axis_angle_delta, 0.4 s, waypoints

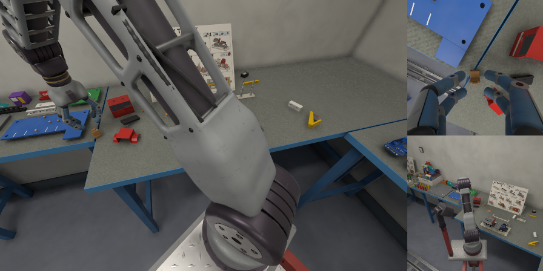R 904 114 877, 1 0 -100, 2 -100 0, 33, tips 18 -24 146, 18 25 146, -18 25 146, -18 -24 146. Base. Camera 299 134 1271, 48 -48 -73, -71 -70 0

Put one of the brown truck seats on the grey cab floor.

position: 0.1 0.1 -2.8; rotation: 0.01 0.60 0.80 0.9; gripper: 3.4; thumb: 0.0 0.0 0.0; index: 0.0 0.0 0.0; middle: 0.0 0.0 0.0; ring: 0.0 0.0 0.0
base: 0.0 0.0 0.0
